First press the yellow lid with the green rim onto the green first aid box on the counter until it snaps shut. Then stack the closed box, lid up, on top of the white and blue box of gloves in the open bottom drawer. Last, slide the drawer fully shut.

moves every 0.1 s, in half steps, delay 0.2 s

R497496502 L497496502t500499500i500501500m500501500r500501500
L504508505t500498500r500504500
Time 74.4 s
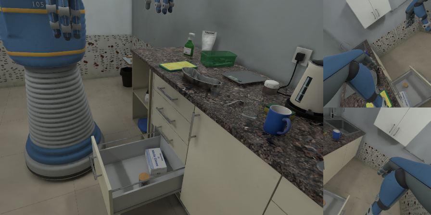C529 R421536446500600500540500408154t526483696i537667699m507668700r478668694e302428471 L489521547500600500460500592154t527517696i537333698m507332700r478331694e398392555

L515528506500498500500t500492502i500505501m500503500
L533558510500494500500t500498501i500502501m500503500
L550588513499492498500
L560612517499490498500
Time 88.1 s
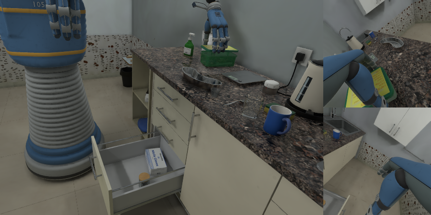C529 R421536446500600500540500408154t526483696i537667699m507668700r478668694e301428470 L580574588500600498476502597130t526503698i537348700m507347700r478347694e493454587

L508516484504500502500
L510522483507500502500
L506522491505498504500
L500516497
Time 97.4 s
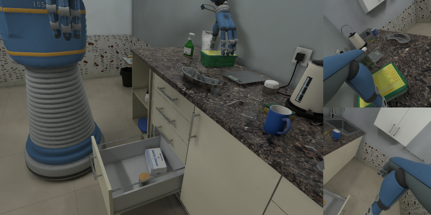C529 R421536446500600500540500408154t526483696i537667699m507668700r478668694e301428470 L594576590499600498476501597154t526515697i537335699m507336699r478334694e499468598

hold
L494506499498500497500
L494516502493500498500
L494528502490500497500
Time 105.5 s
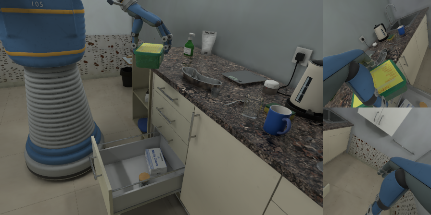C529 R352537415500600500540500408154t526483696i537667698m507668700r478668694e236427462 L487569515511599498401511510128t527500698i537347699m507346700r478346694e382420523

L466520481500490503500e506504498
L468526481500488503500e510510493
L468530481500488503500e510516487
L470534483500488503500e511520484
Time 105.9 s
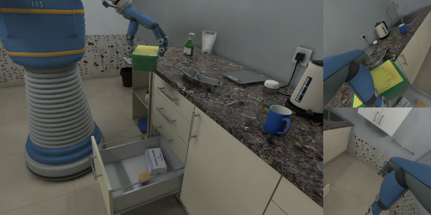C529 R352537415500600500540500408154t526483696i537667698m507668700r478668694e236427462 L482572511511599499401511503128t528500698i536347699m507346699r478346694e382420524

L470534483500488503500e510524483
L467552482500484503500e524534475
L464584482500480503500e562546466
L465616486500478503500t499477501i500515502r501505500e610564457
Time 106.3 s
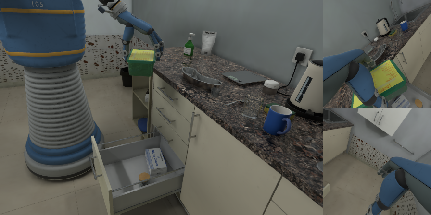C529 R352537415500600500540500408154t526483696i537667698m507668700r478668694e236427462 L477578508510599499401510496128t528500698i536347699m507346699r478346694e383421522

L474638495501478502500e652584456
L484646502498480501500e680596463
L492648506498480501500e669614466
L496648508497482502500
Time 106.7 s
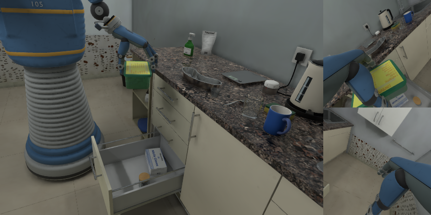C529 R352537415500600500540500408154t526483696i537667698m507668700r478668694e236427462 L472598506510599502402510484128t528501698i537347700m507347699r478346693e401432516

L498646507497482502500
L496646508497484502500
L495646506497484502500
L496642508498484501500
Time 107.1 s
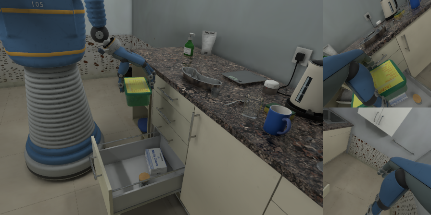C529 R352536415500600500540500408154t526483696i537667698m507668700r478668694e236427462 L472622506510600502404510474128t528501698i537347700m507347699r478346693e417453509

L498632507498486501500
L496612505497488500500t498476501m501507500e516622485
L498586504497490500500e507600490
L497554502e506568495
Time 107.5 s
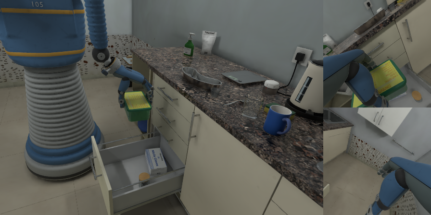C529 R352537415500600500540500408154t526483696i537667698m507668700r478668694e236427462 L471644507509600503407509465128t528501698i537347700m507347699r478346693e422474506

L498526501e503540498
Le508520501
hold
L500496503
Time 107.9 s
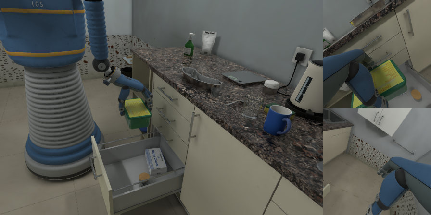C529 R352537415500600500540500408154t526483696i537667698m507668700r478668694e236427462 L471652507509600503408510463128t527501698i537347700m508346699r478346693e422482505

L500496503500500500500
hold
hold
hold
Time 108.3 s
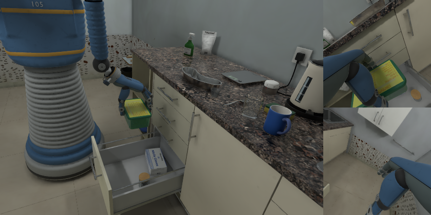C529 R352537415500600500540500408154t526483696i537667698m507668700r478668694e236427462 L471652507509600502408509463128t527501698i537347700m508346699r478346693e422482505

R499494506
hold
hold
hold
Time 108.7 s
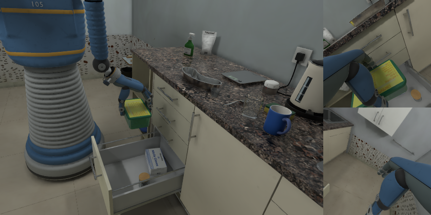C529 R352536416500600500540500408154t526483696i537667698m507668700r478668694e236427462 L471652507509600503408510463128t527501698i537347700m508346699r478346693e422482505

R500496503
hold
hold
R500498503 L500498503
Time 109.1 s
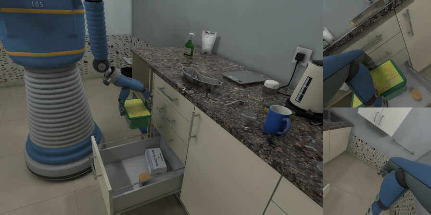C529 R352536416500600500540500408154t526483696i537667698m507668700r478668694e236427462 L471652507509600503408509463128t527501698i537347700m508346699r478346693e422482505

R500504503e507518492 L500504503e504514502
R500514503e507528492 L500512503502498499500e504524502
R500528503e507540492 L500526503e504536502
R498540501e508550494 L498536501e506548501
R500550503e508558494 L498548501500500500500e506558501
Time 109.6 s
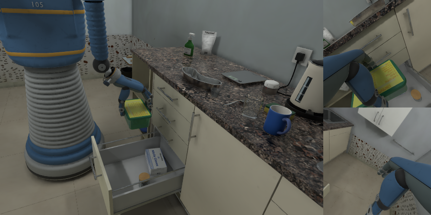C529 R352538416500600500540500408154t526483696i537667698m507668700r478668694e236429462 L471653508509600503408510462128t527501698i537347700m508346699r478346693e422484505

R500560503e510566493 L498560501e506568501
R500568503e510570490 L500568503e506578501
R500566503e510568490 L501566502e506576501
R500558503e510564493 L501558502e506566501
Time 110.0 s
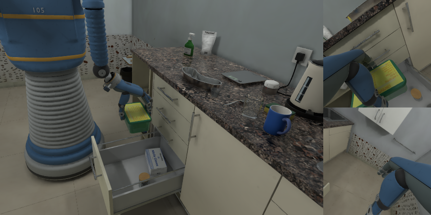C529 R352546416500600500540500408154t526483696i537667698m507668700r478668694e236438462 L471661508510599503408510462128t527501698i537347700m508346699r478346693e422493505

R500556503e508564494 L500554500e507564502
R498554504e508564494 L498554501e507564502
R498554504e508564494 L500552503e507562502
R500552503e508562494 L500550503e506560501
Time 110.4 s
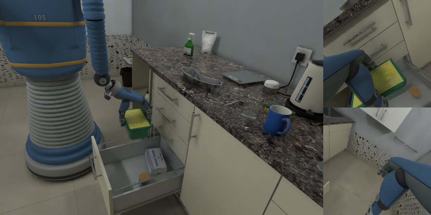C529 R352556416500600500540500408154t526483696i537667698m507668700r478668694e236447462 L471672507510599503408510462128t527501698i537347700m508346699r478346693e422503505

R500552503e508562494 L500552503e506560501
R500552503e508562494 L498550501e506560501
R500552503e508562494 L500550503e506560501
R500554503e508562494 L500552503e506562501
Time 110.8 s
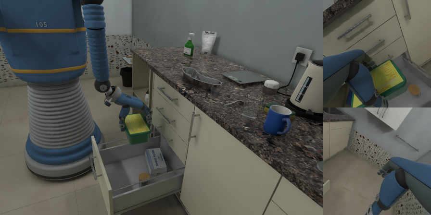C529 R352565416500600500540500408154t526483696i537667698m507668700r478668694e236456462 L471681507510599503408510462128t527501698i537347700m508346699r478346693e422512505

R500552503e508562494 L500552503e506562501
R500550503e508562494 L498550501t500477502r500505501e506560501
R500552503e508562494 L500552500e507562502
R498554501e508562494 L500552500e507562502
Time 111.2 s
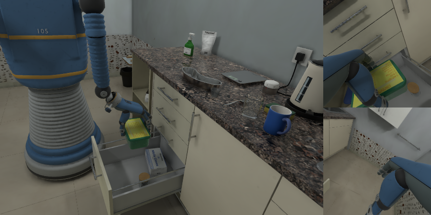C529 R352574416500600500540500408154t526483696i537667698m507668700r478668694e236465462 L471689508510599503408510462128t527501698i537347700m508346699r478346693e422521505

R498552501e508562494 L500550503e506560501
R498550501e506560495 L500550503e506558501
R500550503e508562494 L500550503e506560501
R500552503e508562494 L498552501e506562501
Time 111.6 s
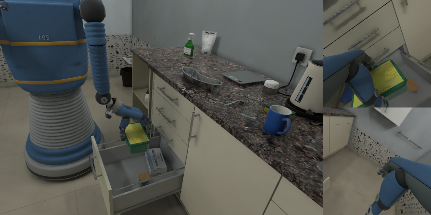C529 R352583416500600500540500408154t526483696i537667698m507668700r478668694e236474462 L471698508510599503408510462128t527501698i537347700m508347699r478346694e422529505

R500552503e508562494 L498552501e506562501
R501552502e508562494 L498550501e506560501
R500552503e508562494 L501550502e506560501
R500548503e508560497 L501546502e506556501
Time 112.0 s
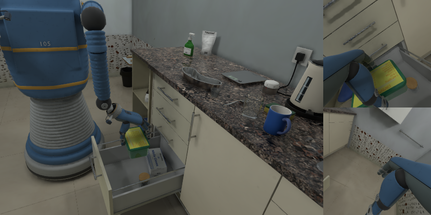C529 R352591416500600500540500408154t526483696i537667698m507668700r478668694e236482462 L471707508510599503408510462128t527501698i537347700m508347699r478346694e422538505

R500542503e504558499 L501540502e504550502
R500532503e504548499 L500530503e504540502
L498518501e507530502
R498506501
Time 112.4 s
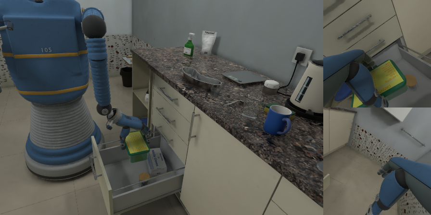C529 R352599416500600500540500408154t526483696i537667698m507668700r478668694e236491462 L471714508510599503408510462128t527501698i537347700m508347699r478346694e422545505

hold
hold
hold
L506514508499500498500
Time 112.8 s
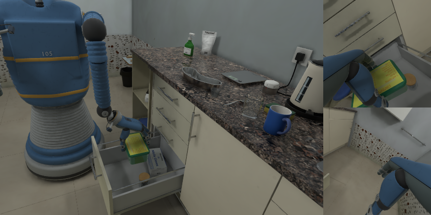C529 R352601416500600500540500408154t526483696i537667698m507668700r478668694e235492463 L471716508510599503408510462128t527501698i537347700m508347699r478346694e422547505

L514530512500498497500
L522550519501498494500
L528560524500496493500
R501498502 L533564528500496493500
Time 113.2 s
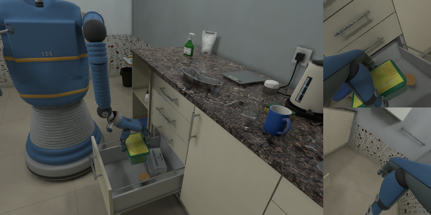C529 R352601416500600500540500408154t526483696i537667698m507668700r478668694e235492462 L472719508510599503408511462128t527501698i537347700m508347699r478346694e423551505

L536560528500496493500
L542554526
L545544526499498496500
L549536526e517554512
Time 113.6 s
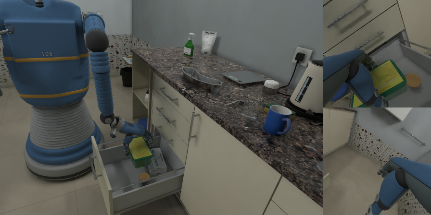C529 R352601416500600500540500408154t526483696i537667698m507668700r478668694e235493462 L478730512514599504410514460128t527501698i537347700m508347699r478346694e425563506

L552528526e524544515
L551522524e524538515
L551518524
L546518521
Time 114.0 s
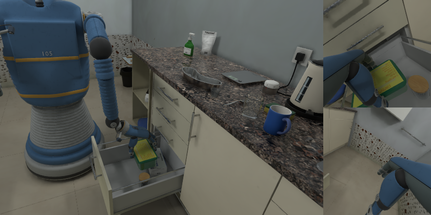C529 R352601416500600500540500408154t526483696i537667698m507668700r478668694e236492462 L485736516515599504410515459128t527501698i537347700m508347699r478346694e429570508

L542514519
L536514518
L529512516
L524512512
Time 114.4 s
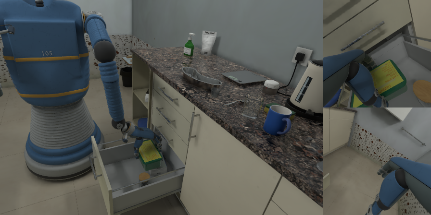C529 R352601416500600500540500408154t526483696i537667698m507668700r478668694e236492462 L493740519515599504410515459128t527501698i537347700m508347699r478346694e433573510

L517512510
L510508507
hold
hold
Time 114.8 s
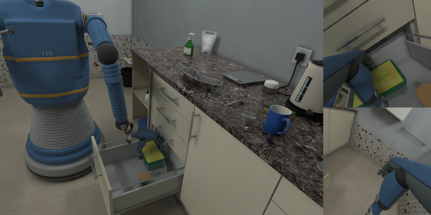C529 R352601416500600500540500408154t526483696i537667698m507668700r478668694e236492462 L497742521515599504410515459128t527501698i537347700m508347699r478346694e435576512

hold
hold
L500500500t500488501i500507501m500503500r500502500
L500500500500500500500t500499500i500501500m500501500r500500501
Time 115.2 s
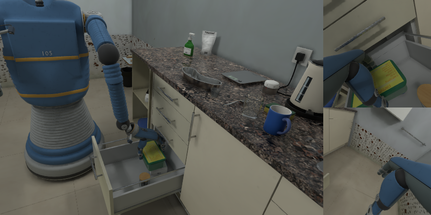C529 R352601416500600500540500408154t526483696i537667698m507668700r478668694e236492462 L497742521515599504410515459128t527501698i537347700m508347699r478346694e435576512

Lt500501500i500498500m500498500r500498500
Lt500502500i500497500m500497500r500497500
Lt500503500i500496500m500496500r500496500
L498498501t500508500i500493500m500493500r500493500
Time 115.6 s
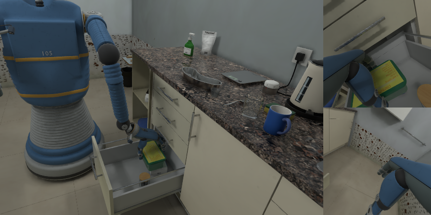C529 R352601416500600500540500408154t526483696i537667698m507668700r478668694e236492462 L497742521514599504410515459132t527504697i537345699m507345699r478345694e436576512

Lt500510500i500493500m500488500r500488500
Lt500510499
L498498501502500496500t500506499i500497500
L497502500503500490500i500496499m500499500
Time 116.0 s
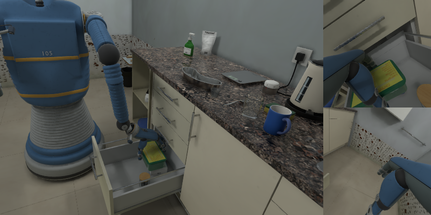C529 R352601416500600500540500408154t526483696i537667698m507668700r478668694e236492462 L497742521515599504410515459152t527514697i537337699m507335700r477334694e435576512

L494506499503500488500i500497499
L494506499505500486500
L496504498506500485500
L496502501506500485500
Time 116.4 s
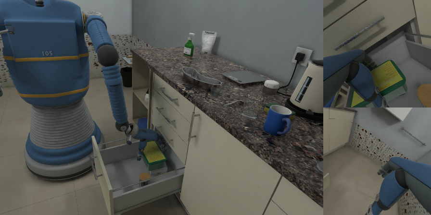C529 R352601416500600500540500408154t526483696i537667698m507668700r478668694e236492462 L497743521519598505411519459154t527518696i537333698m507332699r477331694e433580512

L496498498506500485500
L494492499506500485500
L489484496505500486500
L482478493504500489500
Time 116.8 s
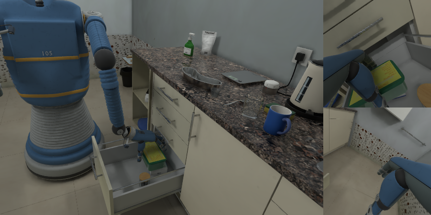C529 R352601416500600500540500408154t526483696i537667698m507668700r478668694e236492462 L497744521527596509413528460154t527518696i537333698m507332700r477331694e429584512

L476476491
L473476490
L481482492
L489488496
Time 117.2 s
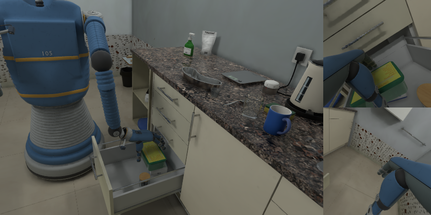C529 R352601416500600500540500408154t526483696i537667698m507668700r478668694e236492462 L495741520532594511414534461154t527518696i537333698m507332700r478331694e425584510

hold
hold
hold
hold
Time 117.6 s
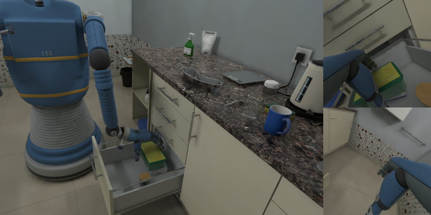C529 R352601416500600500540500408154t526483696i537667698m507668700r478668694e236492462 L493739519532594512415534461154t527518696i537333698m507332700r477331694e425583509

hold
L503500500
hold
hold
L501500502
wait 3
